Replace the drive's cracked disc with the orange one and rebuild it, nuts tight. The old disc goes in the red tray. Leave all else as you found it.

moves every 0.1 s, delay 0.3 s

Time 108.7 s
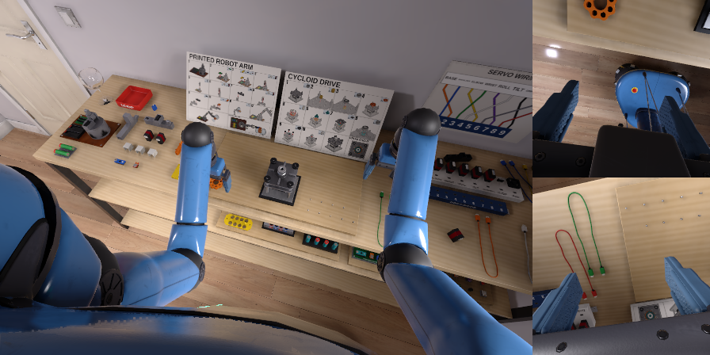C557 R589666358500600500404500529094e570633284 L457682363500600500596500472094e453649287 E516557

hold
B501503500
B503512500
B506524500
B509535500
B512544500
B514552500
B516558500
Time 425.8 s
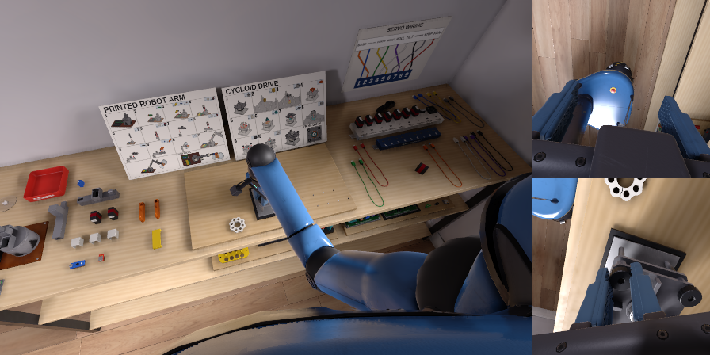C557 R497696357500600500440500580023e535647287 L363689216500600500482500598094e439652231 E485557

R501500500500559500500
R501500500500559500500
R501500500500555500510
R501500500500534500506
hold
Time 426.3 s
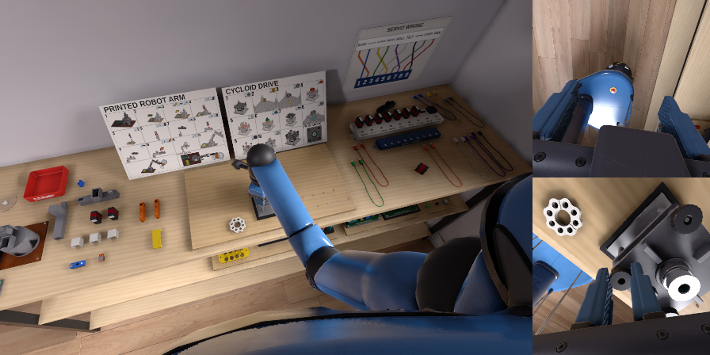C557 R497696357500600500546500589023e535647287 L363689216500600500482500598094e439652231 E485557

hold
R501499499500500500500
R500499499
hold
hold
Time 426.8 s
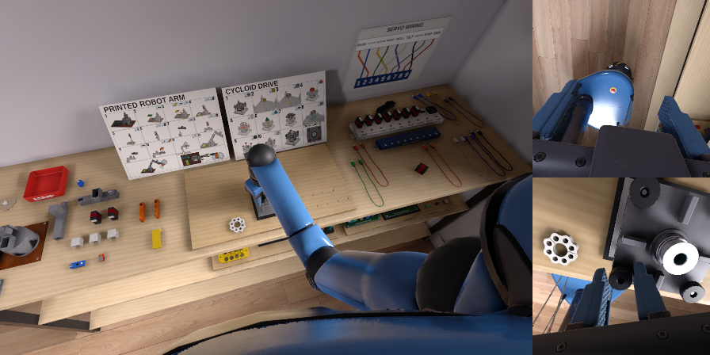C557 R497696357500600500578500563029e535647287 L363689216500600500482500598094e439652231 E485557

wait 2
R500500501500475500500
R500500500500450500500
R500500500500442500500
R500500500500441500500
R500499500500441500500
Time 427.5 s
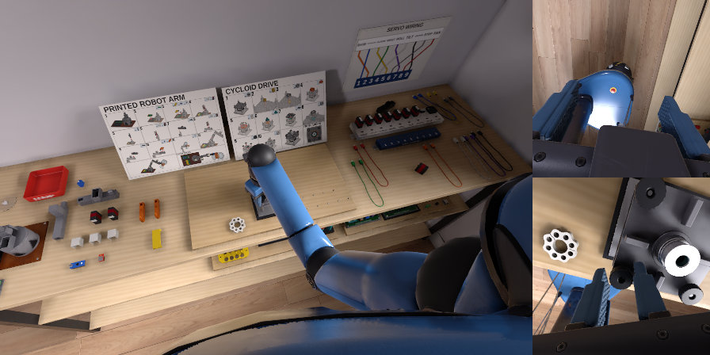C557 R497696357500600500567500574029e534647287 L363689216500600500482500598094e439652231 E485557

R500499500500441500500
R500500500500442500500
R500500500500442500500
R501500499500441500500
R501500499500441500500
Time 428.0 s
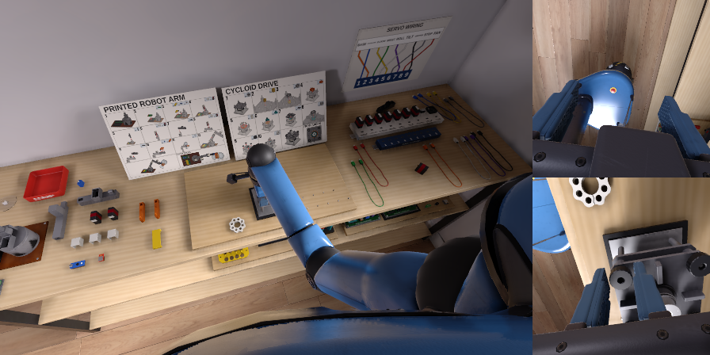C557 R497695357500600500463500593029e534647287 L363689216500600500482500598094e439652231 E485557

R500500500500441500500
R500499500500442500500
R500499500500442500500
R500500500500441500500
R500500500500441500500
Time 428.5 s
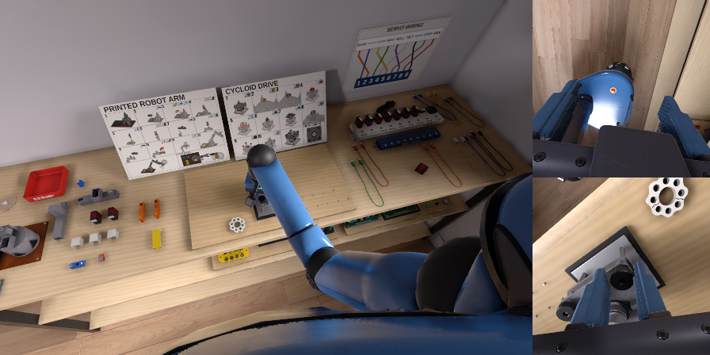C557 R497696357500600500400500506029e535647286 L363689216500600500482500598094e439652231 E485557

R500500500500442500500
R500500500500442500500
R500500500500441500500
R500500500500441500500
R500500500501441500500
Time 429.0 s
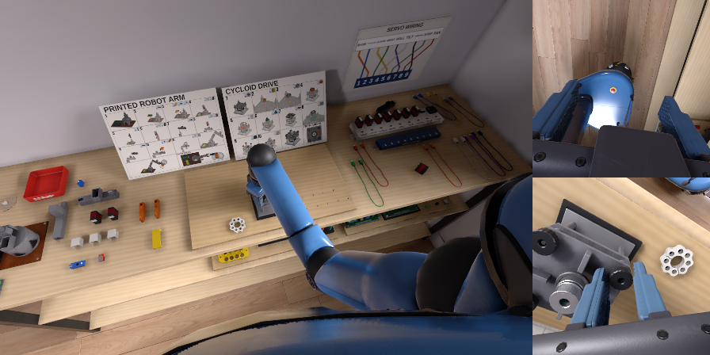C557 R497696357499600500451500413029e535647287 L363689216500600500482500598094e439652231 E485557

R500499500501441500500
R500499500500446500470
R500500500500466500500
hold
hold
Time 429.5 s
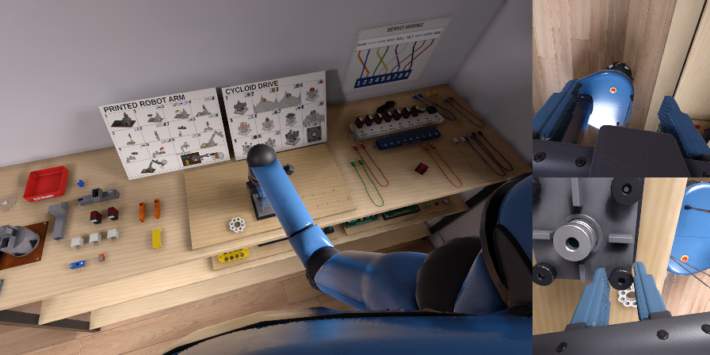C557 R497696357500600500557500418029e535647287 L363689216500600500482500598094e439652231 E485557

R500500500500504500500
R500500500500525500500
R500500500500547500500
R500500500500557500500
R500500500500559500500
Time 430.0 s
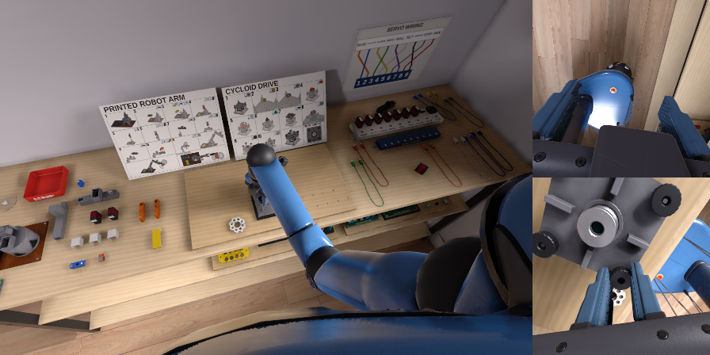C557 R497695357500600500578500437023e534647287 L363689216500600500482500598094e439652231 E485557

R500500500500559500500
R500500500500558500500
R500500500500558500500
R500500500500559500500
R500500500500559500500
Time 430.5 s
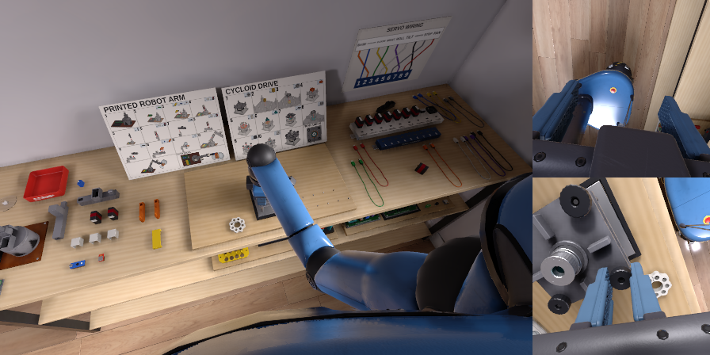C557 R497696357500600500486500401023e534647287 L363689216500600500482500598094e439652231 E485557

R500500500500559500500
R500500500500559500500
R500500500500559500500
R500500500500558500500
R500500500500558500500
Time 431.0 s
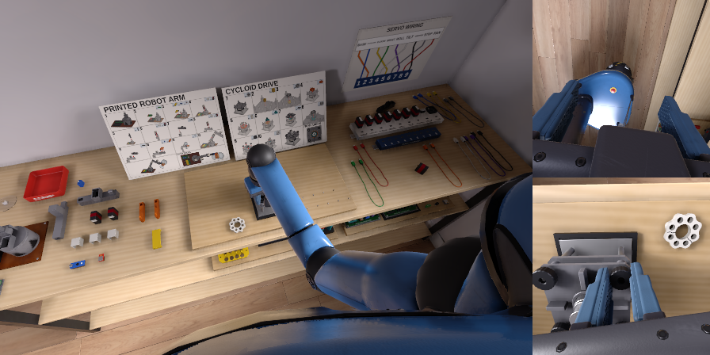C557 R497696357500600500405500469023e534647287 L363689216500600500482500598094e439652231 E485557

R501500500500559500500
R501500500500559500500
R501500500500559500500
R500500500500559500500
R500500500500559500500
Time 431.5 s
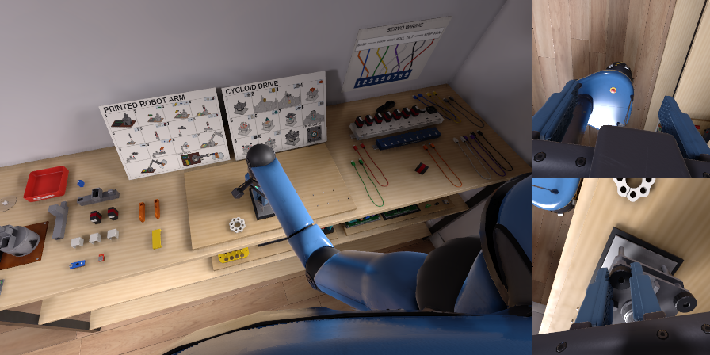C557 R497696357500600500431500572023e534647287 L363689216500600500482500598094e439652231 E485557

R501500500500559500500
R501500500500558500500
R501500500500554500510
R501500500500534500507
R501500500500512500500
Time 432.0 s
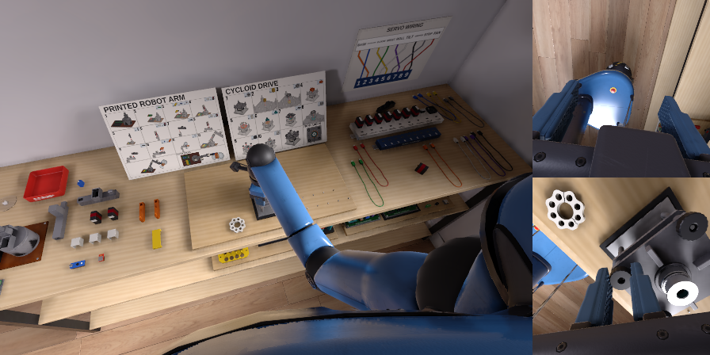C557 R497696357500600500536500593023e534647287 L363689216500600500482500598094e439652231 E485557

hold
hold
hold
hold
hold
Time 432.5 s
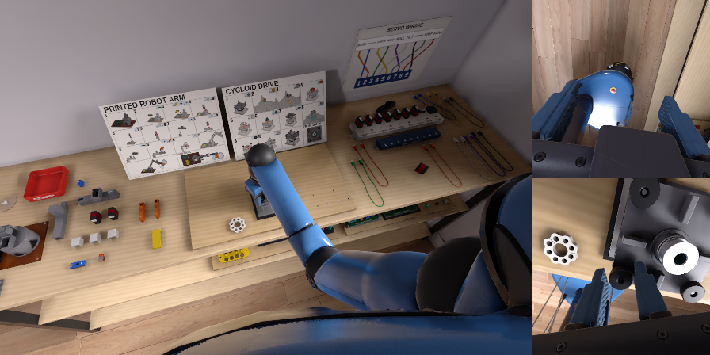C557 R497696357500600500578500563030e535647287 L363689216500600500482500598094e439652231 E485557

hold
R500500500500475500500
R500500500500450500500
R500500500500442500500
R500500500500442500500
R500499499500441500500
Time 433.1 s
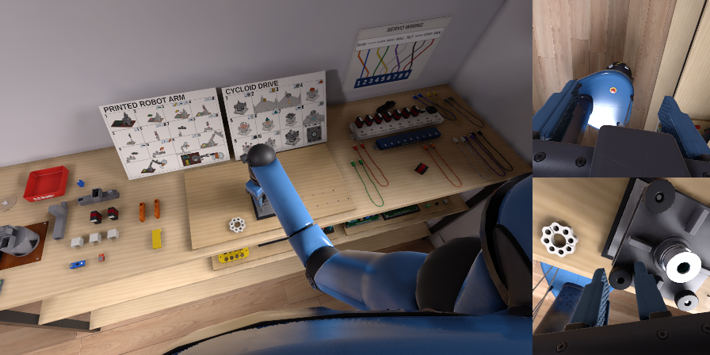C557 R497696357500600500558500581030e534647287 L363689216500600500482500598094e439652231 E485557

R500499499500441500500
R500500500500442500500
R500500500500442500500
R500500500500441500500
R500500500500441500500
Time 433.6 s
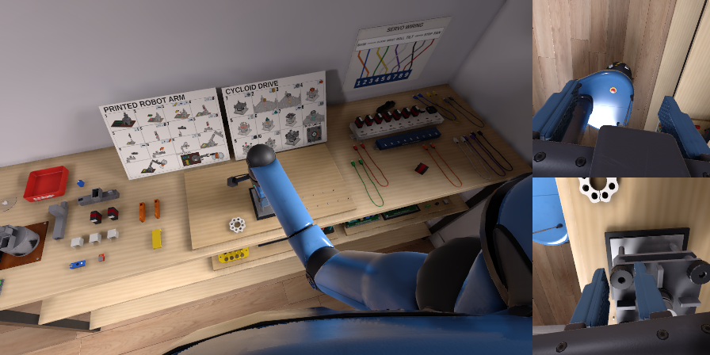C557 R497696357500600500453500588030e535647287 L363689216500600500482500598094e439652231 E485557

R500500500500442500500
R500499500500442500500
R500499500500441500500
R500500500500441500500
R500500500500441500500
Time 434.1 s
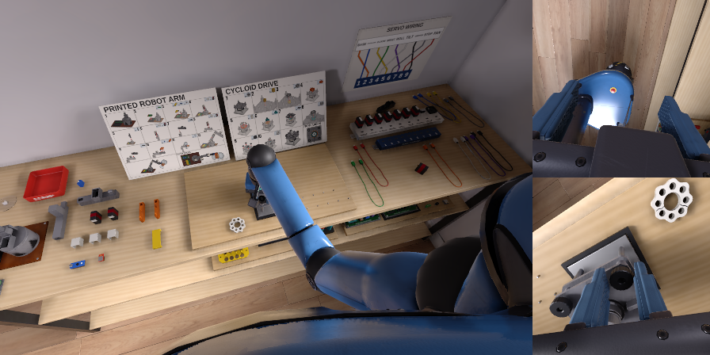C557 R497696357500600500400500496030e535647286 L363689216500600500482500598094e439652231 E485557

R500500500500441500500
R500500500500441499500
R500500500500442499500
R500499500500442500500
R500499500500441500500
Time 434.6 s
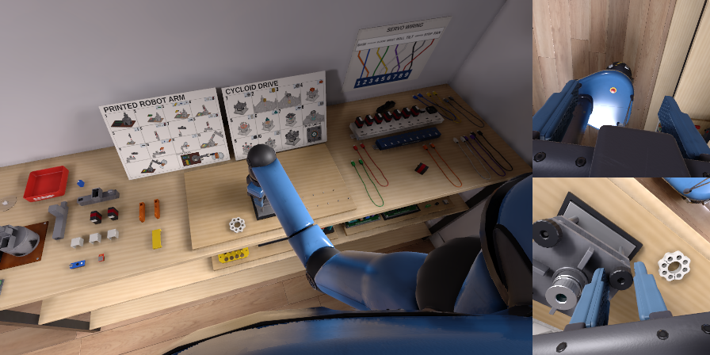C557 R497696357500600500461500408030e535647286 L363689216500600500482500598094e439652231 E485557

R501500499500441500500
R501500499500445500470
R500500500500466500500
hold
hold
